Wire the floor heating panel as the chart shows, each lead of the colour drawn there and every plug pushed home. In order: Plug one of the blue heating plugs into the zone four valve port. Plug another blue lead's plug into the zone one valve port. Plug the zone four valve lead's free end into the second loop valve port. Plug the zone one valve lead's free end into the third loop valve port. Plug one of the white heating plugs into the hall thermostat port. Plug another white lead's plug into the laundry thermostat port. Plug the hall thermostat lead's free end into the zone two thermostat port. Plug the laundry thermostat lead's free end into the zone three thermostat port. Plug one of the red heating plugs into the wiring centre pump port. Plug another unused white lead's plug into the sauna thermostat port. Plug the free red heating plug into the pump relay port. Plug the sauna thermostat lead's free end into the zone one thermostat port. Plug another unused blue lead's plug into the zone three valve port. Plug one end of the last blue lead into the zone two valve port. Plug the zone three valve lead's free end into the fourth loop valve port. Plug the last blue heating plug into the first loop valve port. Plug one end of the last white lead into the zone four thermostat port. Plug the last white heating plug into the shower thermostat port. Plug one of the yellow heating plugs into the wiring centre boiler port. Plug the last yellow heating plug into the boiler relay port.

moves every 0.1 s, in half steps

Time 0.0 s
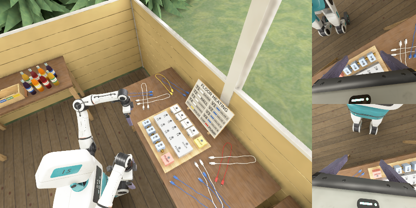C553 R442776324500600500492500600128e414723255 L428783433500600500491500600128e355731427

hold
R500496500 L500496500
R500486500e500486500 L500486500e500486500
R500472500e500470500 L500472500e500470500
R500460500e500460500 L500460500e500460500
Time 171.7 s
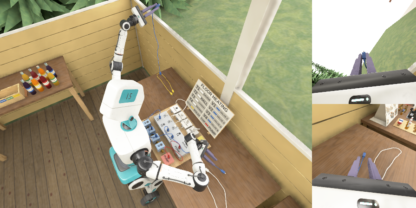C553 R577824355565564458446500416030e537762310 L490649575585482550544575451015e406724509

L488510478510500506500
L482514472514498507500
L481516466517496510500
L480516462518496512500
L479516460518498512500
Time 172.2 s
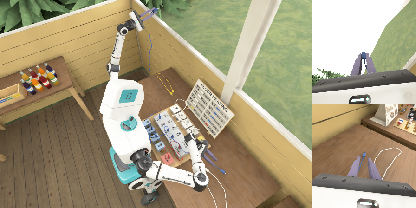C553 R577824355565564458446500416030e537762310 L485653567585482550539584463015e397730511

L479516460519498510500
L477516460519496510500
L479516460518496512500
L479516460518498512500
L479516460519498510500
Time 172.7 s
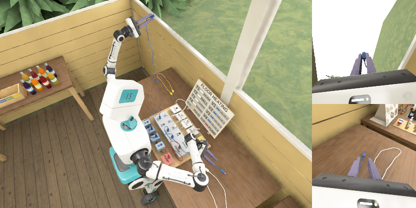C553 R577824355565564458446500416030e537762310 L479658555585482549531593480015e388736511

L478518462519498511500
L480520462518496514500
L482524461520496515500
L485540465524496521500
L490558468528498528500
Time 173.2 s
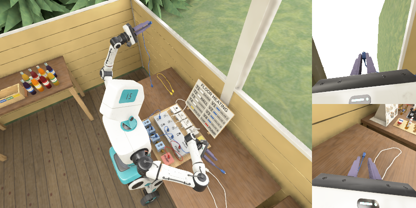C553 R577824355565564458446500416030e537762310 L474665545586484549518598501015e380742509

L496580470534500537500
L501598473541500545500
L506610474544504551500
L507618471546508556500
L509616463546512558500
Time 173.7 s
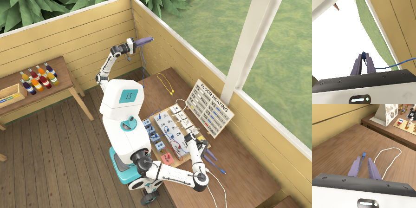C553 R577824355565564459446500416030e537762310 L474692537589504545476589539015e369750505

L509608454544518559500e488512493
L510600442540524560500e501504502
L510594433538530558500e510494508
L510590427535536557500
L509586423533542556500
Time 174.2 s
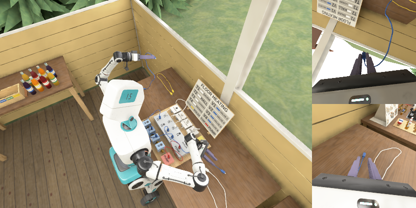C553 R577824355565564458446500416030e537762310 L477720520587538531453545576015e369751504

L509586423530548552500
L509586421529552548500
L507586424526556545500
L507586424523562540500
L509586423519566534500e525488508
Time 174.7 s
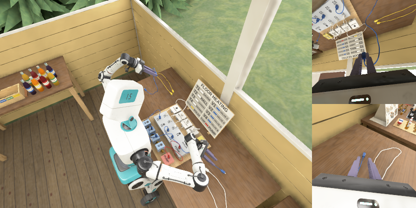C553 R577824355565564458446500416030e537762310 L479744499571570504489506599015e376747508

L509586421516568529500e525488508
L509584421514570521500e527492509
L509586423509572518500e532494510
L509586423504574514500
L509584423500576506500
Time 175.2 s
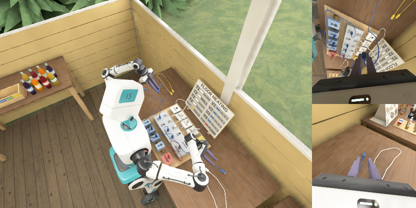C553 R577824355565564458446500416030e537762310 L482768477546584471554500584015e385744511

L509586423496574501500
L509586423493572498500
L510588425490564494500
L512590427487554491500
L513590431489540490500e549522504
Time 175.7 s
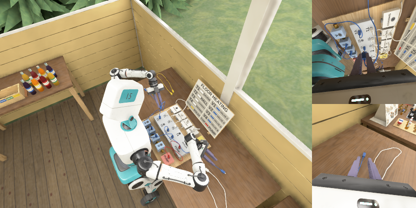C553 R577824355565564458446500416030e537762310 L485793456519579442594502535015e400749514

L513592439492526494500e545520505
L512588451497512495500
L511582464499504496500
L507568478
L505552488
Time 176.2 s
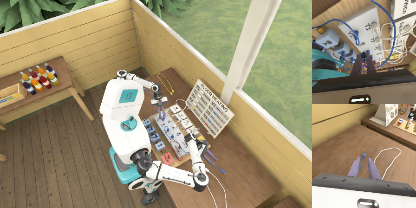C553 R577824355565564459446500416030e537762310 L488816443514576437598500522015e409756514

L503534497
L500520500
L499508502
hold
L500500500
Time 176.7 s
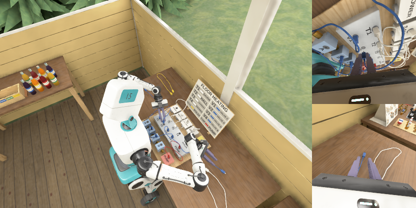C553 R577824355565564458446500416030e537762310 L488821443515577437597499522015e410758514

hold
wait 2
L500506500
L502512499
L502518499
L502520499
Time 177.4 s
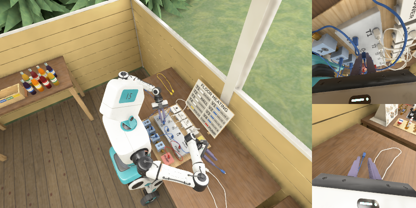C553 R577824355565564458446500416030e537762310 L489824443515577437598500522015e411759514

L500518500
L500516500
L500512500
L500514500
hold
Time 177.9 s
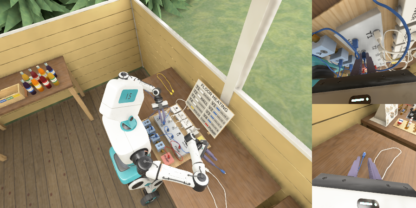C553 R577824355565564459446500416030e537762310 L489826442515576436598499522015e411760514

hold
L499514502
L499514504
L501512502
L504510499
L503510497
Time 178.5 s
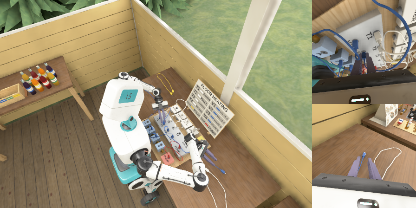C553 R577824355565564459446500416030e537762310 L489827443515576437598500522015e411760514

L501508496
L499508496
L498508499
L499508498
L499508498501500502500
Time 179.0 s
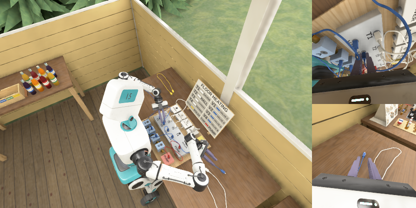C553 R577824355565564459446500416030e537762310 L489827443515576437597499522015e411760514

L501508498e506496500
Le506494500
hold
hold
L499512498
L499514498
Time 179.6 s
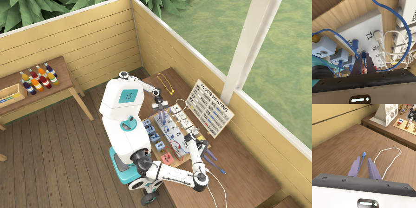C553 R577824355565564458446500416030e537762310 L489827443515576437598500522015e411759514

L499520498
L499526498
L499528498
L501522498
hold
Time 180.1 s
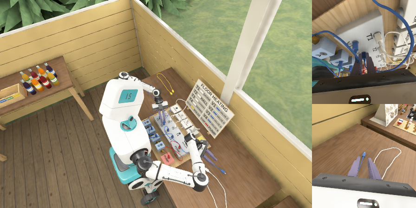C553 R577824355565564459446500416030e537762310 L489828443515576436598500522015e411760514

hold
L499522498
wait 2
L499512498
L499502498502500501515
hold
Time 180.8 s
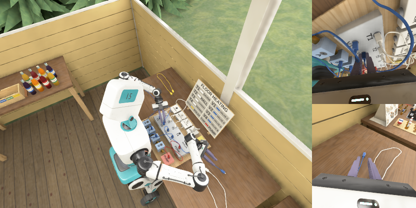C553 R577824355565564458446500416030e537762310 L489828443514576437598500522015e411760514

L499500498502500499500
hold
hold
hold
R502502499 L501498502
R511510493e500496500 L500492506
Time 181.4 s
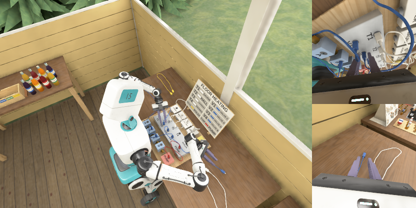C553 R578824355565564458446500416030e537762310 L488828443514577437598500522030e411760514

R521520486500502500500e501486496 L499480511
R539532475e501478498 L497458519
R553546466500502500500e499486488 L493436529
R553550464 L493416535
R546548470500502500500 L492404541502500501500
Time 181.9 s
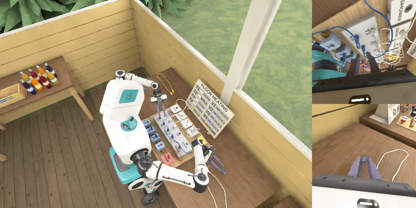C553 R590835347564564457444500417030e537760308 L487811450515577438597499523030e406755514

R530542480 L494408557505496503500e482468503
R516534492 L497424575510494506500e489470499
R508524498 L500446595515492509500e496474499
R501516498502500499470 L500464612519490510500e502480499
R500506500 L502474621523488510500e504480499
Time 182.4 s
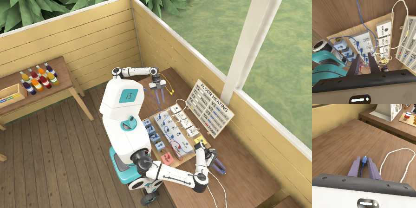C553 R593842345564564457443501418028e537763309 L486794475514585449595502530030e402748514

R500502500 L503478625525486510500
L504480627527484509500
L503482625527484509500
L502482613524486506500
L505486598520488505500
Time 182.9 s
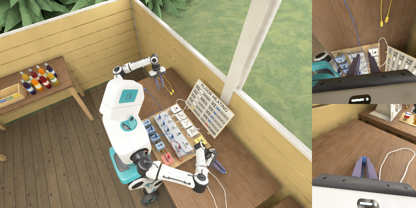C553 R593842345564564457443501418015e537763309 L486788508513595471590501544030e406744514

L504490571516492504500
L503496545511494503500e508488498
L502500522
hold
hold
hold
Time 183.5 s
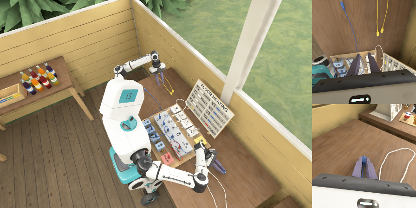C553 R593842345564564457443501418015e537763309 L486787516512597478588500547030e408741514

hold
R500492500 L493510504507500504497
R500480500501500502500 L482522511515498511500
R496460501502500506500 L468538521528496520500
R489442505501498512500 L454556530540496527500
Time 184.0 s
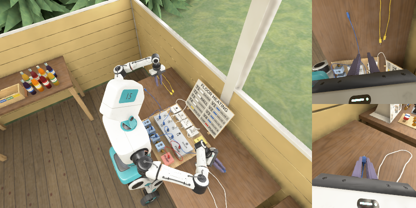C553 R592836345562566458444499417015e536761307 L481793520501600494587502549027e408742514

R481422507504498522500 L442572538552494532500
R474404513506498530500 L430580543559492538500
R465394515506496540500 L429582545562492540500e523512500
R457392519508494547500 L431582545561494538500e533518500
R450398523511492549500 L438572541557496531500e537526499
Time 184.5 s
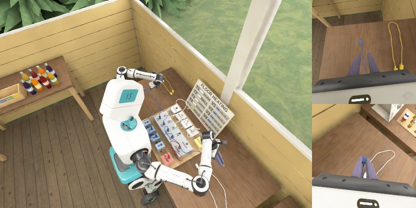C553 R583808349537586465451486414015e535748301 L462815531466582546583503556027e412746514

R441408528512492546500e498452507 L449560534548496527500e539528500
R430430533511492543500e497446513 L465542524534498518500
R419452537510492539500e495444514 L477528514521498511500
R404476543509492535500e496452516 L487512507510500506500
R395496550508492531500e500476515
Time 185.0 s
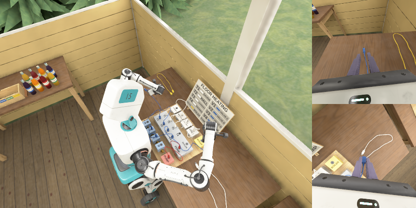C553 R561794360505597476465479409015e534734304 L455824536456564563582500558027e419751513

R389508551509492529500e504496515
R387512552509494529500
R386514554509494529500
R386514554511492528500
R386514554511492526500
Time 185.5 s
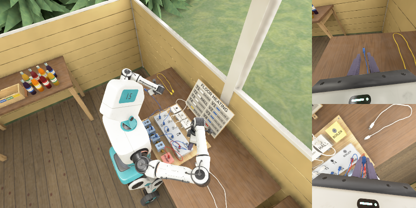C553 R530797374482597484477480405015e536734309 L455824536456564563582500558027e418751514

R385514552511494526500
R386514554513494528500
R386516554513494528500e510516532
R388516554513494528500e512528532
R395518550516494529500e511540528 L500502500
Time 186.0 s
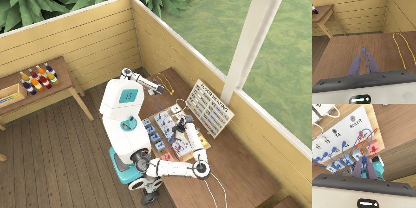C553 R498800388459591492488486402015e539739318 L455824536456565562582500558027e418751514

R410528542518494530500e509554518
R428536535518492530500e506556509
R451546525516494529500
R471554516514496523500
R487554507510498516500
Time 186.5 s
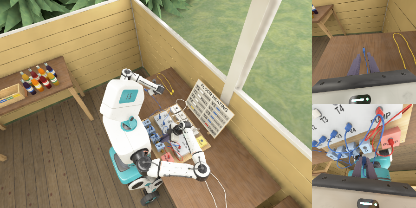C553 R484812395438578501496499400015e540754320 L455824536456565563582500558027e418751514

R496546501506500509500
R500532500
R502520499
R502510499
hold
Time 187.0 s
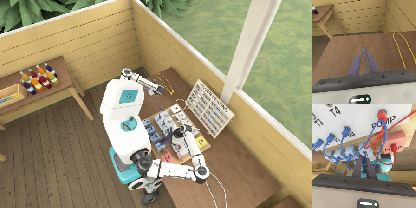C553 R484819395436577503496501400015e539759319 L455824536456565562582500558027e418751514

R500500500
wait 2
R498506501
R498512501
R498516499
R498518499
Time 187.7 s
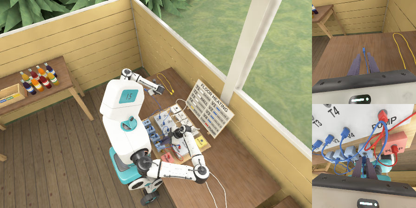C553 R483821395436577503496500400015e539760319 L455824536456565562582500558027e418751513

R498518501
R501516502
R500512500
R500512500
R500512500
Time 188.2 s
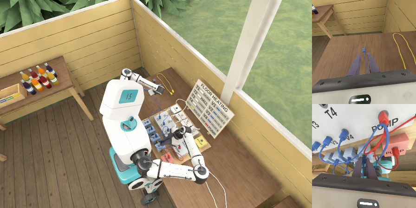C553 R483823395435576503496500400015e539762319 L455824536456565563582500558027e418751514

hold
hold
R500512500
R500516500
R500520500499500498500
R500526500
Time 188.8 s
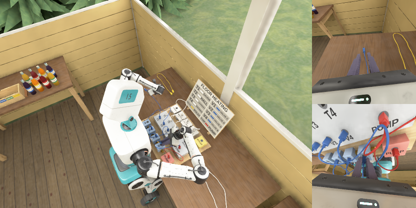C553 R483824395435576503497500400015e539762319 L455824536456565563582500558027e418751514

R500528500
R500526500
R500522500
hold
hold
R500512500
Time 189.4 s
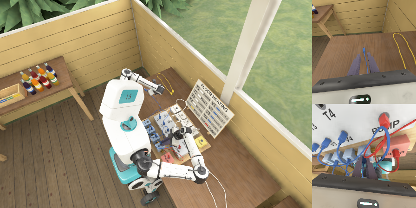C553 R483825395434575502497500400015e539763320 L455824536456565563582500558027e418751513

R500504500501500496515
R500502500
hold
hold
hold
hold
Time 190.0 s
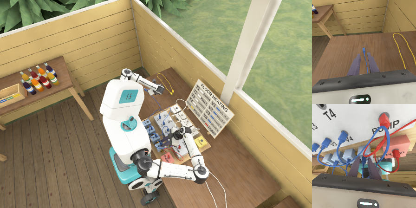C553 R483825395436577503497500400030e539762320 L455824536456565562582500558027e418751514

R500498500 L498502501
R504492499 L492510510
R510480499 L485520522500498500500
R521458501 L471532540
R531438498 L462544553
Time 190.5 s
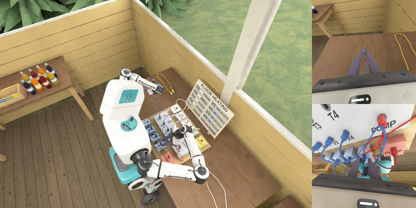C553 R486820395436577503496501400030e539760319 L452828541455564562581500558027e415753514

R538420494501498498500 L460550554
R547414490503494497500 L466548546e480508501
R559426474511484493500 L479542530
R572446459518474489500 L488536518
R583472444525464485500 L496526507
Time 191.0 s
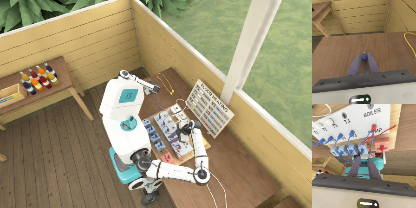C553 R500800389440580502508509401030e538750312 L444840552455564562581500558027e411756514

R594492430530454482500 L499514502500500500473
R598502423531448477500 L500506500
R600504423529446478500
R600504425527444477500
R600506425525442477500
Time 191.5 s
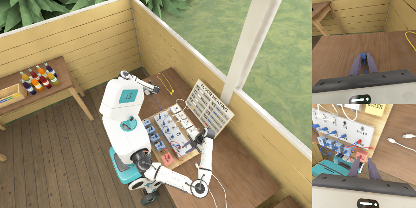C553 R528799369456590502556530423030e533751297 L444842552455564562581500558012e411757514

R600506425523440478500e480492464
R602506424521440476500
R602504424518440475500
R602506424515440478500
R602506422513438478500
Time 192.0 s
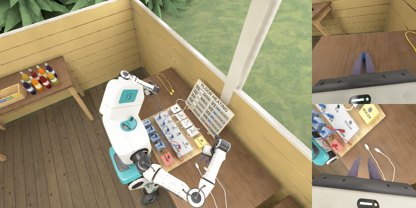C553 R555800347474597501593525472030e528750288 L444842552455564562581500558012e411757514

R602506424510438477500
R602506424508436475500
R601506426506438476500
R592504433503444479500
R578504443501452481500
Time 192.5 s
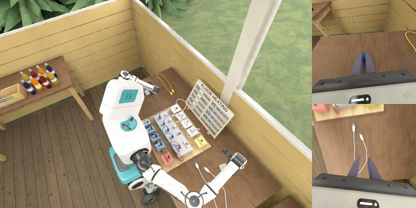C553 R582801327493600501595506529030e526750285 L444842552455564562581500558012e411757514

R558504460500464485500
R538502478498478492500
R518500491498490494500
R506500498499496496500
hold
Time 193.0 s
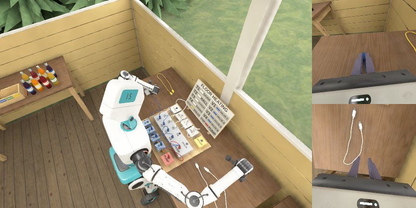C553 R591802320500600500588499547030e526750285 L444842552455564562581500558012e411757514

hold
hold
hold
hold
R499500504
hold
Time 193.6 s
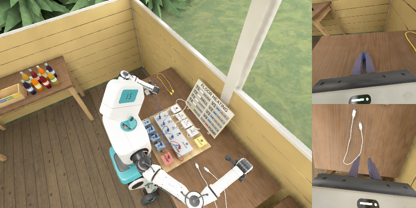C553 R591802321501600500588499547030e526750285 L444842552455564562581500558012e411757514

hold
hold
R489508507507500504500 L501496502
R475518517517500510500 L500484500
R452532529532498519500 L501464496496504493500
R431546538544496526500 L501450489493508487500
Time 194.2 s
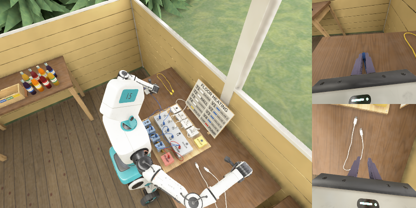C553 R585806325493599513588500547030e524752282 L444838552458566562582499557012e408755514

R415556547556496531500 L500436485486516479500
R406560553562496533500 L501428481482522470500
R410556550560498532500 L501426473477530460500
R422548543553498528500 L502426467475538453500
R446534530538498519500 L503428462478542448500
